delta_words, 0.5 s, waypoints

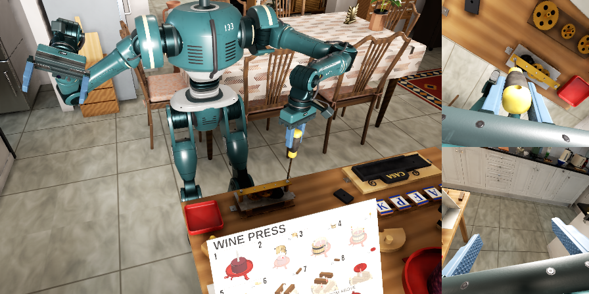R -407 342 665, 8 41 -91, -86 -43 -28, 110. L 220 566 757, 0 100 -2, -80 -1 -60, 32. Base. Camera 816, -1 61 79, 100 1 0

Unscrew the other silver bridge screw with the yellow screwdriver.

R right 0 L right 1 down 11 cw 33 close 32 B500500500
